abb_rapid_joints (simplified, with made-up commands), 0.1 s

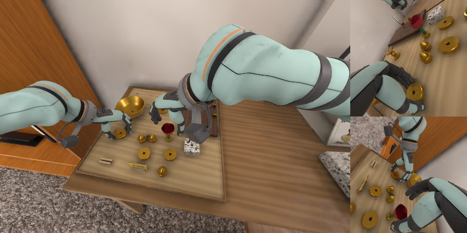R joints 112 53 -58 118 104 -85 63, 516 17 120, 1 1 -100, 58 81 2, 55, tips 13 5 105, 20 73 105, 6 73 105. L joints 92 85 -62 119 103 -56 24, 568 177 21, 2 -1 -100, -64 77 -2, 35, tips 13 -11 105, 20 -59 106, 5 -58 105. Torso joints 45. Base. Head 0 21. Camera 317 1 370, 68 0 -74, 0 -100 0
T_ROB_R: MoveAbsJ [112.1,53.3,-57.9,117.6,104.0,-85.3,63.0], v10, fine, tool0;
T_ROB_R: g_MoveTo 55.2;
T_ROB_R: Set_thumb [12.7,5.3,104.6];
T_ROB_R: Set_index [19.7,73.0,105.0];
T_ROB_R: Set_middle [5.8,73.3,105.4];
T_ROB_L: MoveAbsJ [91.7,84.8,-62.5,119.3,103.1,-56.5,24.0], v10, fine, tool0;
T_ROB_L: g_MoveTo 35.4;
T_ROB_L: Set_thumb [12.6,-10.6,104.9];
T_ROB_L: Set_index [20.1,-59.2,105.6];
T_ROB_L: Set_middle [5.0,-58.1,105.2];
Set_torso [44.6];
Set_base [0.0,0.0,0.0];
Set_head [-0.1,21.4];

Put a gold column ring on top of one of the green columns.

T_ROB_R: MoveAbsJ [110.7,46.3,-60.7,116.4,97.6,-83.7,64.4], v300, fine, tool0;
T_ROB_R: Set_thumb [12.8,5.1,104.6];
T_ROB_R: Set_index [19.6,73.1,105.0];
T_ROB_R: Set_middle [5.8,73.4,105.4];
T_ROB_L: MoveAbsJ [91.4,84.8,-62.5,119.4,102.7,-56.0,23.8], v20, fine, tool0;
T_ROB_L: g_MoveTo 17.7;
T_ROB_L: Set_thumb [12.7,-16.6,104.9];
T_ROB_L: Set_index [20.1,-53.2,105.6];
T_ROB_L: Set_middle [5.0,-53.1,105.2];
Set_base [0.0,0.1,0.0];
